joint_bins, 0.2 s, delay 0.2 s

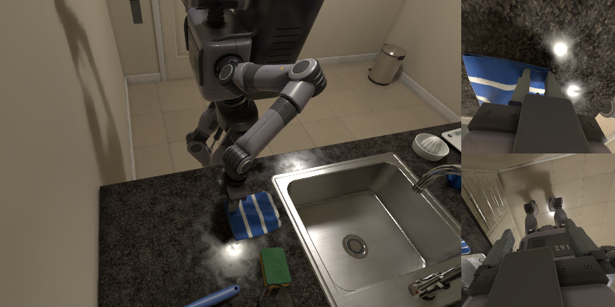R joints 150 -4 -107 58 151 -107 62, 340 22 1274, 0 0 -100, 0 -100 0, 94. L joints 42 132 -75 109 114 -60 -24, 156 610 926, 1 0 -100, 1 -100 0, 29. Torso joints 350. Camera 346 1049 1677, -24 -63 -74, -96 28 7

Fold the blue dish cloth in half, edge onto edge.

128 128 128 128 128 128 128 255 128 129 128 130 128 129 129 26 128
